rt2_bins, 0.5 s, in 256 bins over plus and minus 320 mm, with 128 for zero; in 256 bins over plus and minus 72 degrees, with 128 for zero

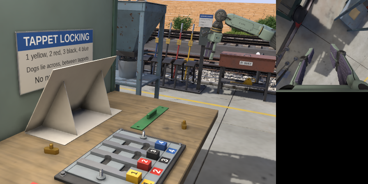R 865 56 234, 16 1 -99, 85 -52 13, 48. Base. Camera -105 1481 453, 72 -63 -28, -65 -76 5

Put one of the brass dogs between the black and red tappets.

0 128 128 128 128 128 128 153 137 125 130
